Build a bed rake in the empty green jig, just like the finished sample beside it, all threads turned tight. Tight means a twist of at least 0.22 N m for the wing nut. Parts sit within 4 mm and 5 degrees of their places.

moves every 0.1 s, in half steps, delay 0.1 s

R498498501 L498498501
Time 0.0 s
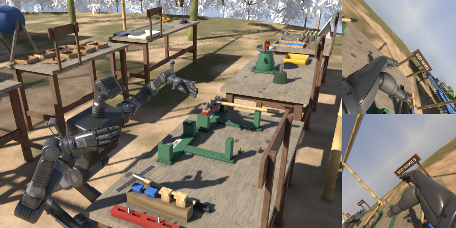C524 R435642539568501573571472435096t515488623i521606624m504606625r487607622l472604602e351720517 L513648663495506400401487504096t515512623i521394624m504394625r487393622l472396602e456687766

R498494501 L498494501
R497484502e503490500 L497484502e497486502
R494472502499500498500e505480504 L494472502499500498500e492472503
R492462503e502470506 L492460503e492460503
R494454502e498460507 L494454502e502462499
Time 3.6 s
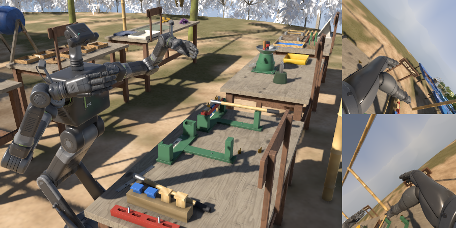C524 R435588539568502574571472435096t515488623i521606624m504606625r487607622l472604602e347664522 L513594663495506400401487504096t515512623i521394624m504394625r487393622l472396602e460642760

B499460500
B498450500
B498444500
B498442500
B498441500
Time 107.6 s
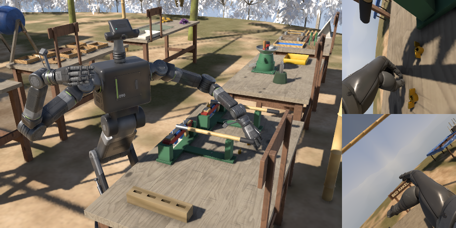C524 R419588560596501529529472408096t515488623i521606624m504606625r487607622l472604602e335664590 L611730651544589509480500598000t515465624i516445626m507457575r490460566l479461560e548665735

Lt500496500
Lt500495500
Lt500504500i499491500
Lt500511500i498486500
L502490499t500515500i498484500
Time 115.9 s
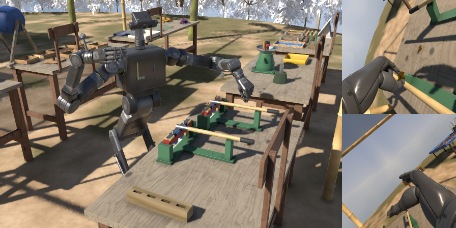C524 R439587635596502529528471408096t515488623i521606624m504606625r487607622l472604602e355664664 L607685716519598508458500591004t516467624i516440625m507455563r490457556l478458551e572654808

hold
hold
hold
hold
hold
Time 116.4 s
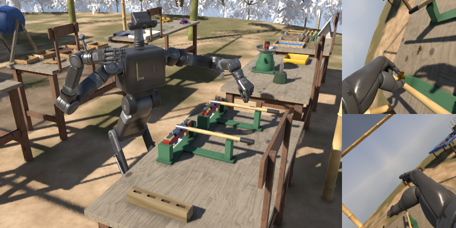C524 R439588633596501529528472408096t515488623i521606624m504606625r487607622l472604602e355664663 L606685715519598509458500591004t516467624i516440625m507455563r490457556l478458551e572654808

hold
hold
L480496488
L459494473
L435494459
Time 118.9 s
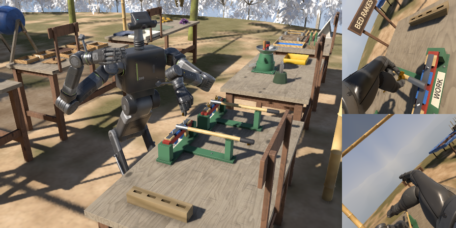C524 R438588633596501529528472408096t515488623i521606624m504606625r487607622l472604602e355664663 L507677650514599508462498592004t516467624i516440625m507455563r490457556l478458551e544655723

L430526458497500502500e457468460
L454548473e466504479
L475558487
L489552496
L497538500
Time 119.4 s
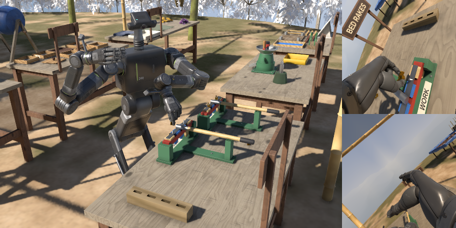C524 R438588633596501529528472408096t515488623i521606624m504606625r487607622l472604602e355664663 L496687643513599507462498592004t516467624i516440625m507455563r490457556l478458551e537653717

L501522502
L502510503
hold
hold
L500498503
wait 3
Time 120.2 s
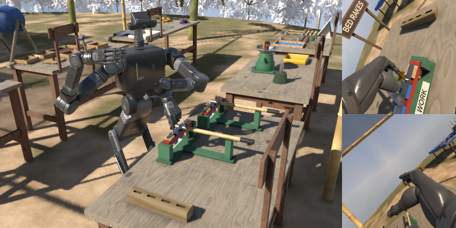C524 R438588633596501529528472408096t515488623i521606624m504606625r487607622l472604602e355664663 L496692643513599507462499592004t516467624i516440625m507455563r490457556l478458551e537657718

hold
L501496504
L502496506
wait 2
L501498502
hold
L501500502503500500500
L501504504
L501508504503500500500
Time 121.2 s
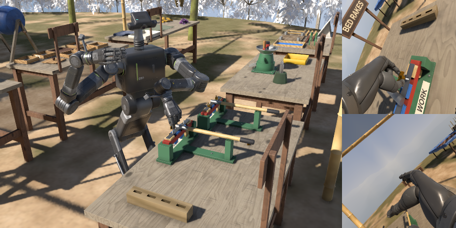C524 R438588633596501529528472408096t515488623i521606624m504606625r487607622l472604602e355664663 L496692643513599507462498592004t516467624i516440625m507455563r490457556l478458551e537657718

L501510504
L502510503
L502510503
L501510502
L500510503
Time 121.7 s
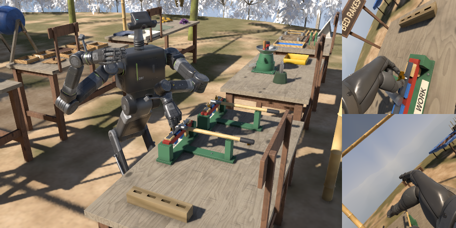C524 R438588633596501529528472408096t515488623i521606624m504606625r487607622l472604602e355664663 L496694644513599509462497592004t516467624i516440625m507455563r490457556l478458551e537658719

L500510503
L500510503
L501510502
L501508502
L501498502
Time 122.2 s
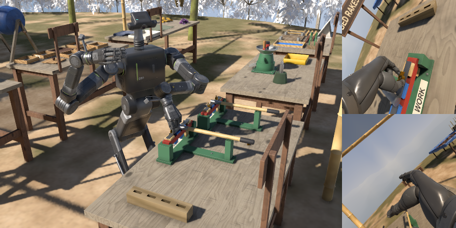C524 R438588633596501529528472408096t515488623i521606624m504606625r487607622l472604602e355664663 L496697644513599509462497592005t516467624i516440625m507455563r490457556l478458551e536660719

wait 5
Lt501488496i501510497
L502498503t500494499i500505499
L502496503t501500500i501500500
Lt500501500i500499500
Lt500502500i500499500
Lt500502500i500498500
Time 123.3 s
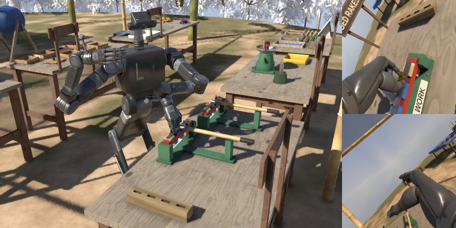C524 R438588633596501529528472408096t515488623i521606624m504606625r487607622l472604602e355664663 L496697644513599509462497592008t516469624i516438625m507455563r490457556l478458551e537659719

L500498503t500503500i500497500
Lt500509500i500491500m500500502r500501502l500500502
Lt499513500i499487500m500502507r500502506l501502505
Li499489500m499501509r500501504l500501503
Lm499501507l501502505
Lm500500504r500502503
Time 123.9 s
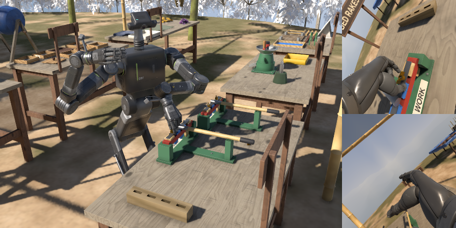C524 R438588633596501529528472408096t515488623i521606624m504606625r487607622l472604602e355664663 L496697644513599509462497592026t515482625i515425625m507457569r490459561l478459555e536660719

L500494503i500499500m500500502r500502504
L502478506498502504500m500499502l500500502
L502464509496506508500r500500502
L502472516491510515500
L502492522488512520500r500499501
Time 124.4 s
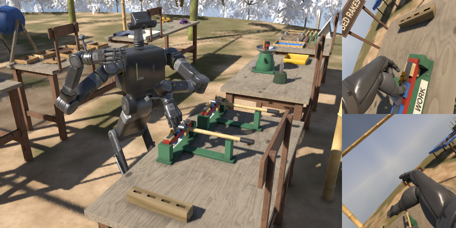C524 R438588633596501529528472408096t515488623i521606624m504606625r487607622l472604602e355664663 L496694644510599507464497593030t515484624i515423625m506456574r490461565l479461559e538659720

L502512519489510516500
L499518511
L490514503498502504500
L480506498
L474500500500500500500
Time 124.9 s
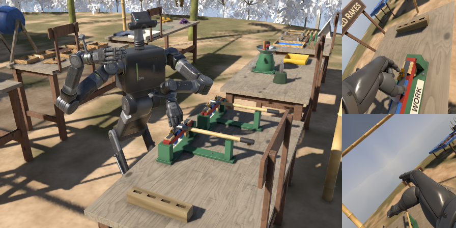C524 R439588633596501529528472408096t515488623i521606624m504606625r487607622l472604602e355664663 L495695647500600500470500595030t515484624i515423625m506456574r490460566l479461560e543664726

L472498509
L474496522
L480496533
L492498539i501503500
L506498541i501505500e519502515
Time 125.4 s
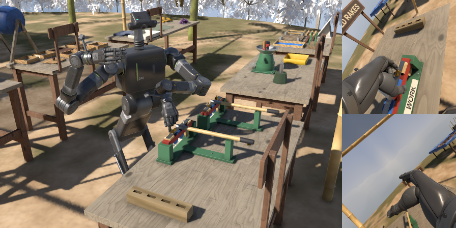C524 R439588633596501529528472408096t515488623i521606624m504606625r487607622l472604602e355664663 L489696649500600500470500595031t515484624i514419625m506456574r490460566l479461560e541665724

L520498535i501506500e526498520
L532498525i500507500
L539500511i500506500
L540500497
L534500481i499501500
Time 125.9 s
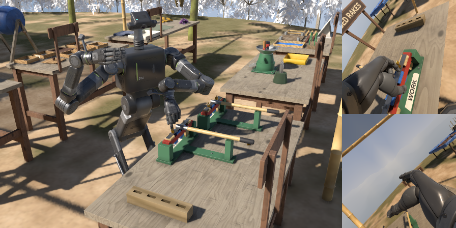C524 R438588633596501529528472408096t515488623i521606624m504606625r487607622l472604602e355664664 L493696656500600500471500596029t515484624i516425626m506456574r490460566l479461560e547665729

L528498471
L513500465i498497500
L499500463i498494500
L484500467i498492500
L472498476i499492500
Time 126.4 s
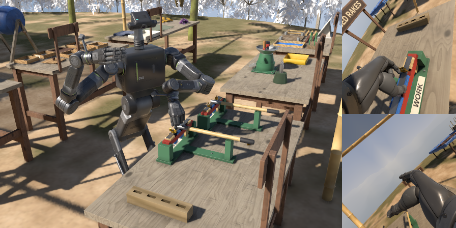C524 R438588633596501529528472408096t515488623i521606624m504606625r487607622l472604602e355664664 L498696650500600500470500595027t515484624i515429625m506456574r490460566l479461560e546664728

L464498490i500494500
L462498504i500496500
L468498520i501498500
L475498532
L488498540i502503500e511500507
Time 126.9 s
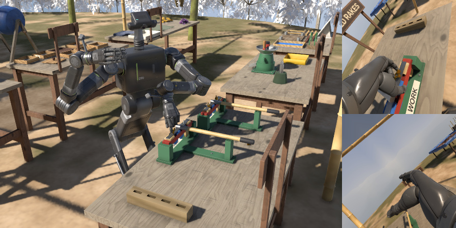C524 R438588633596501529528472408096t515488623i521606624m504606625r487607622l472604602e355664664 L490696647500600500470500595032t515484624i513418625m506456574r490460566l479461560e541664724

L501498540i502506500e517500512
L517498535i501508500
L529498528i501509500
L538498516i500508500
L541500504i499506500
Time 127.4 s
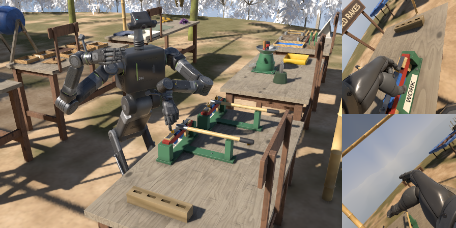C524 R438588633596501529528472408096t515488623i521606624m504606625r487607622l472604602e355664663 L491696655500600500471500596031t515484624i516420625m506456574r490460566l479461560e545665728

L537500486
L530500474
L519500465i499497500
L505500464i498495500
L489500466i498493500
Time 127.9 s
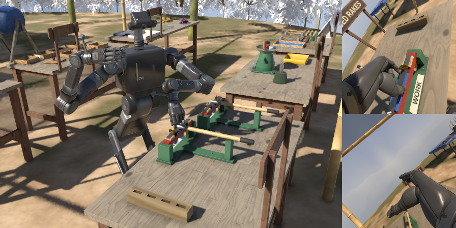C524 R438588633596501529528472408096t515488623i521606624m504606625r487607622l472604602e355664663 L498696651500600500470500596026t515484624i516430625m506456574r490460566l479461560e546664729

L476498473i499492500
L470498488i500493500
L472498499i500494501
L481498505
Li501500500
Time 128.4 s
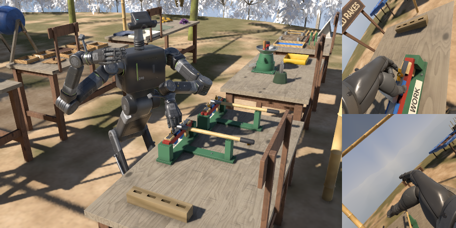C524 R438588633596501529528472408096t515488623i521606624m504606625r487607622l472604602e355664663 L493696646500600501470500595031t515484624i514420625m506456574r490460566l479461560e542664725

Li502502500
Li502503500
Li502504500
Li501505500
L495498504i501505500
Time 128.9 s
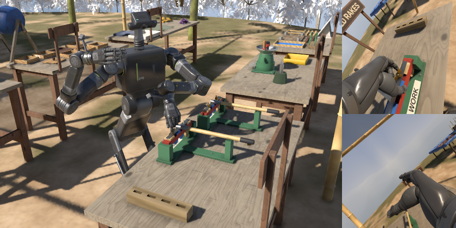C524 R439588633596501529528472408096t515488623i521606624m504606625r487607622l472604602e355664663 L492696647500600500470500595032t515484624i515419625m506456574r490460566l479461560e541664724

L489498509i501505500
L482498516498500501500
L480498523i501504500
L486498531i501505500e505500504
L498498537
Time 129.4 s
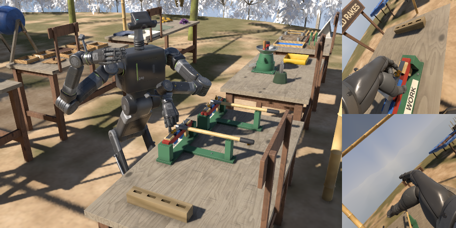C524 R438588633596501529528472408096t515488623i521606624m504606625r487607622l472604602e355664663 L489696649500600500470500595031t515484624i515421626m506456574r490460566l479461560e541665724

L514498537i500506499
L526498533
L534498521
L538498506
L537500492
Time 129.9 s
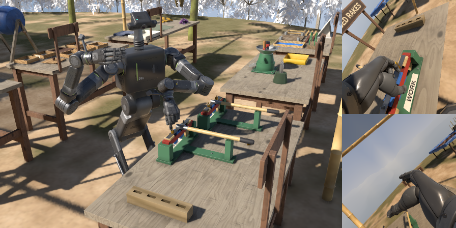C524 R438588633596501529528472408096t515488623i521606624m504606625r487607622l472604602e355664663 L493696656500600499470500595028t515484624i516426625m506456574r490460566l479461560e547666730

L531500478i499499500
L522500470i498497500
L510500464i498495501
L495500464i498493501
L480500468i499492501
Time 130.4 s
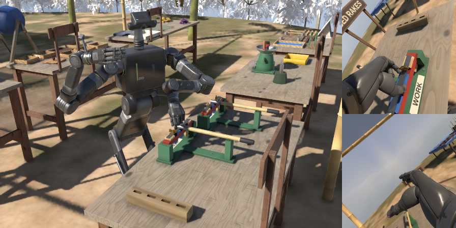C524 R438588633596501529528472408096t515488623i521606624m504606625r487607622l472604602e355664663 L498696651500600500470500595026t515484624i515429625m506456574r490460566l479461560e547665729

L468498479i499493500
L462498494
L465496510i501497500
L468498525e492500493
L477498533i502502500
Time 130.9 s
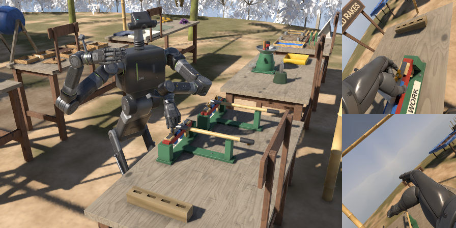C524 R438588633596501529528472408096t515488623i521606624m504606625r487607622l472604602e355664663 L492697647500600500470500595032t515484624i513419625m506456574r490460566l479461560e541665724

L491498537
L507498538i501506500
L520498535i501508500
L529498528i501509500
L539500515i500508500
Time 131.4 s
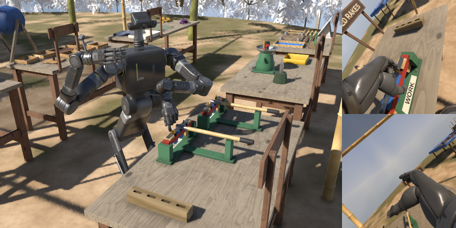C524 R438588633596501529528472408096t515488623i521606624m504606625r487607622l472604602e355664663 L490696654500600499470501596032t515484624i516418625m506456574r490460566l479461560e544666727

L540500499i499506500
L538498483
L529498472i498500500
L517500467i498497500
L502500463i498494500
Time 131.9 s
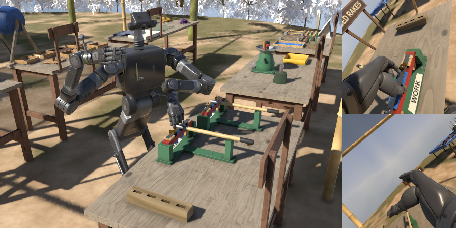C524 R438588633596501529528472408096t515488623i521606624m504606625r487607622l472604602e355664663 L498696653500600500470500596026t515484624i516430625m506456574r490460566l479461560e548665730

L489500466i499492500
L476500476i499492500
L470504491500500500500i500493500
L477504500t500493500i501506501
L490504500500504500500t500488500i501512501e498496497
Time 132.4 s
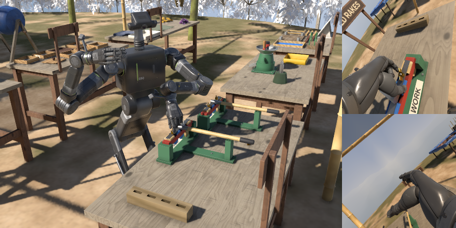C524 R438588633596501529528472408096t515488623i521606624m504606625r487607622l472604602e355664663 L495697646500600500470500595030t515484624i514422625m506456574r490460566l479461560e543665726

L502504499t500487500i501500500
L507502499500506500500t500489500
L507500499t501494498i502514497m500500499l500500499
L508498497500506500500t502483493i504531492m500500497r500500497l500500498
L506498495t503471486i506541484m500500497l501500497
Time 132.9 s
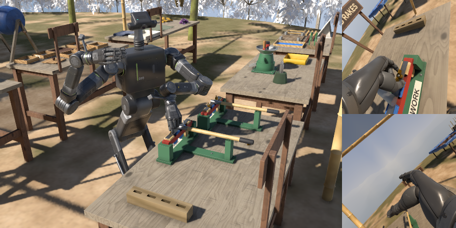C524 R438588633596501529528472408096t515488623i521606624m504606625r487607622l472604602e355664663 L494698646500600500473500596011t515468624i515427625m506456574r490460566l478461559e543664725

L504498499500506503500t503473486i506537482m500500497r500500497
L504496499498506501500t503474487i506532485m500500497r500500497l501499498
L506496498500506500500t503472485i505532484m500500497r500500497l501500498
L508496497t502478490i504525489m500500497r500500497l500500498
Lt501483493i503519493m500500497r500500497l500500498
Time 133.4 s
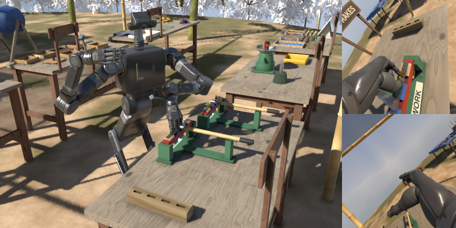C524 R438588633596501529528472408096t515488623i521606624m504606625r487607622l472604602e355664663 L495698644500600500478500597001t517463622i516439624m506456569r490460561l479460555e544664726

Lt500483493i502518493m500500497l500500498
Lt501481492i503520492m500500497r500499498l500499498
Lt502479491i504521491m500500497l500499498
Lt502474489i504525489m500499498r499499499
Lt501473488i503526488r499499499l500499499
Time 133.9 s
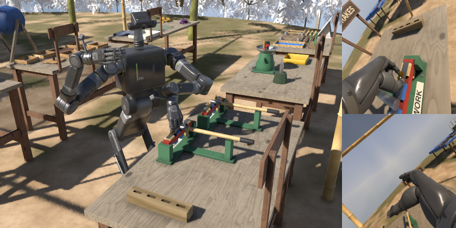C524 R438588633596501529528472408096t515488623i521606624m504606625r487607622l472604602e355664663 L495698644500600500478499598002t517465622i517440624m506456564r491459557l479459552e544664726

L503498500500502500500
L504498502500512500500t501476490i504525489r500499499
L504498502498524501500t501477491i503524490r500498499
L504498502498540501500t501478492i504523491
L504498502498554501500t500480492i502521492
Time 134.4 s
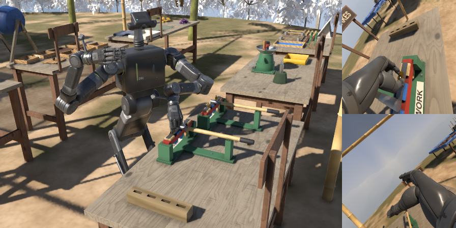C524 R438588633596501529528472408096t515488623i521606624m504606625r487607622l472604602e355664663 L496698644499600500489500599002t517465623i518440625m506455563r490457556l478458551e545664727

L501498502500566500500t500482493i501518493
L504498502500574500500t500486495i503515495
L503498500498580501500t498488496i503513496
L501498502498580501500t497490497i502512496
L501498502498576501500t495491497i501511496
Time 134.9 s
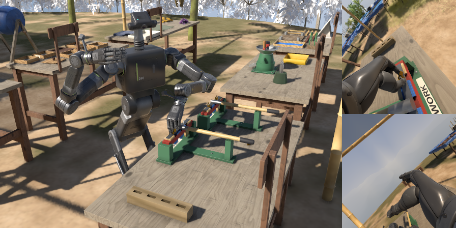C524 R438588633596501529528472408096t515488623i521606624m504606625r487607622l472604602e355664663 L496698644500600500548500588003t520465623i516439625m506455563r490457556l478458551e550662730

L498500501500572503500i501510497
L500498503500570503500t494490497i502511497
L500498503498568501500t493488496i502513496
L500498503498566501500t496488496i503516494
L498498504498562501500
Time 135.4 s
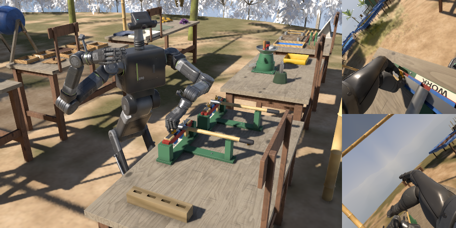C524 R439588633596501529528472408096t515488623i521606624m504606625r487607622l472604602e355664663 L496698643499600500589501545004t520466623i515438626m506455563r490457556l478458551e545660725

L498498504498560501500i503516495
L498498507500556500500e452470461
L498498507500542500500t493486495i503516494
L499498508500528500500t494486496
L499498508500520500500t493487496i503515495e482482486
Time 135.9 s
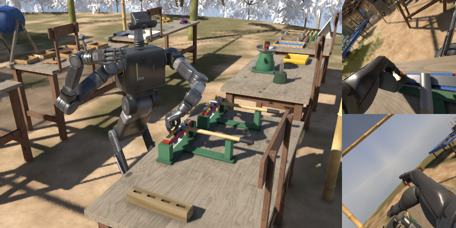C524 R438588633596501529528472408096t515488623i521606624m504606625r487607622l472604602e355664663 L496698643498600501600502503004t524466623i515439625m506455563r490457556l478458551e534655716

L499498508499520498500i503516495
L501498504500494500500e501506504
hold
hold
hold
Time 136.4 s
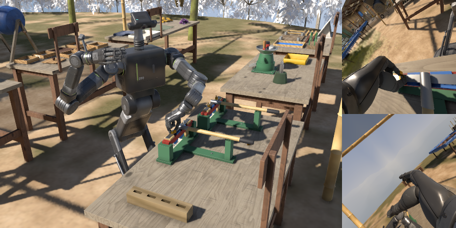C524 R438588633596501529528472408096t515488623i521606624m504606625r487607622l472604602e355664663 L496698643498600500600502502004t524466624i515439626m506455563r490457556l478458551e534654716

hold
L501498504502478499500t493490497i502513496
L501498504502454499500t495493498i501509497
L501498504500442500500t499497499i501503499
L500498503500442500500t502500500i500499500
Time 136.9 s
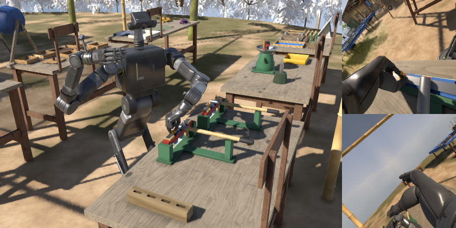C524 R438588633596501529528472408096t515488623i521606624m504606625r487607622l472604602e355664664 L496698643498600501597502522005t521467624i515440625m506455563r490457556l478458551e538656719

L500498503500448500500t503500500i500498500
L500498503500458500500t502501500i499498500
L501498502500476500500i499497500
Lt499505500i499494500m500500502r500501501l500501501
Lt496509500i500492500m500499504r500500503l500500503
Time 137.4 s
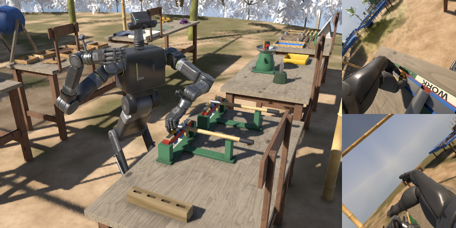C524 R438588633596501529528472408096t515488623i521606624m504606625r487607622l472604602e355664664 L496698643498600500584501554009t523469624i515436626m506455563r490457556l478458551e546660726

L500498503500500500500t494508500m500501506r500501504l500501503
Lt494504500m500501503r500503505l501503504
Lm500502505r500502506l501502504
L502486503m500501505l500500502
L502464503t499500500m500500502l500500502
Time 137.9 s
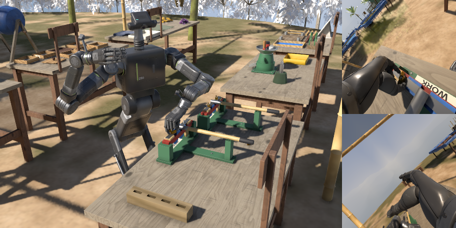C524 R438588633596501529528472408096t515488623i521606624m504606625r487607622l472604602e355664663 L496698643498600501584501554020t516477624i515429626m507457570r490460563l479461557e545660726

L507440502499498498500m500500502r500500502
L515422506499494498500m500500502l501500502e518452496
L536422510499488496500t499498500i500504500e527454509
L563434517498480491500t500493499i501508498m500500499r500500499l501500500e540460525
L587462521496472488500t500499500i500501500m500499501r500500501l500500501e548474539
